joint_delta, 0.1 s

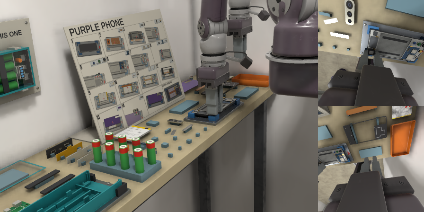R joints 12 16 26 114 0 24 -12, 370 -257 126, -1 0 -100, 0 -100 0, 12. L joints -33 30 32 108 0 10 33, 332 15 38, 1 0 -100, 1 -100 0, 20. Torso joints 777. Base. Camera -137 954 394, 54 -78 -31, -83 -55 -7

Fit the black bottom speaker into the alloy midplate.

R500500500499500500500500 L502505501496502497497492 B500500500
